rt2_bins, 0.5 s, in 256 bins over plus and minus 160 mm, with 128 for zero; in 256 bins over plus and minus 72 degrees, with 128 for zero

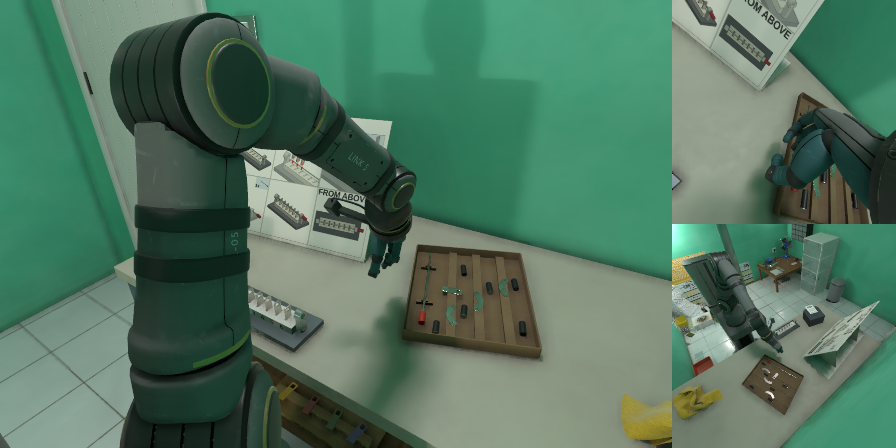R 470 82 80, -21 13 -97, 98 8 -21, 12, tips 14 22 91, 14 56 91, 5 37 62. Base. Camera -45 -219 507, 70 53 -48, 58 -81 -5

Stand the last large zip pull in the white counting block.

0 178 86 118 160 118 131 217 128 128 128 128 128 128 128 128 128 128 128 128
